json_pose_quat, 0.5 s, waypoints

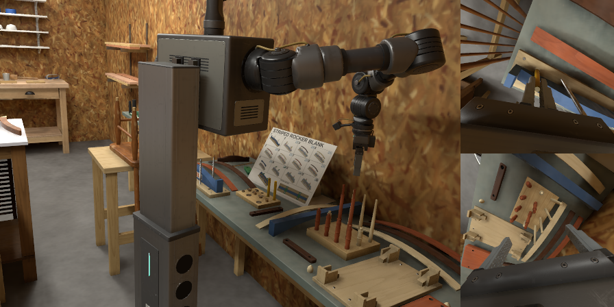R 449 -311 282, 0 0 -100, 86 51 0, 110. L 470 705 91, -1 -1 -100, 5 -100 0, 10. Base. Camera -744 -962 667, 65 71 -27, 74 -67 5
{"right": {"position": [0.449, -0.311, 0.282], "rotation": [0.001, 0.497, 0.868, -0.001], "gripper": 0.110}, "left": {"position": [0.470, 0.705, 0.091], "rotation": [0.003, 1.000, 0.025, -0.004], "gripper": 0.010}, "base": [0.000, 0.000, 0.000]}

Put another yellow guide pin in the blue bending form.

{"left": {"position": [0.470, 0.705, 0.090], "rotation": [0.001, 1.000, 0.024, -0.002], "gripper": 0.036}}
